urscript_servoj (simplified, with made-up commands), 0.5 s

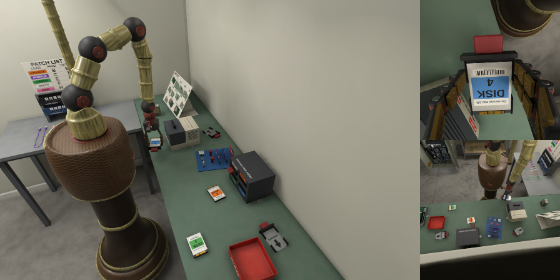R joints -40 36 31 120 -4 -7 -43, 294 224 104, -1 0 -100, -100 5 1, 75. Torso joints 486. Base. Camera 519 -1020 1036, 9 79 -60, 99 -13 -2
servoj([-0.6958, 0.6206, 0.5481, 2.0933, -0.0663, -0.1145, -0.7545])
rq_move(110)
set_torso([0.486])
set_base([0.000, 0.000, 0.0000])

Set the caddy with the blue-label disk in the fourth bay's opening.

servoj([-0.2902, 0.5851, 0.5703, 2.0964, 0.0021, -0.0973, -0.9617])
rq_move(131)
set_base([0.000, 0.000, 0.0001])
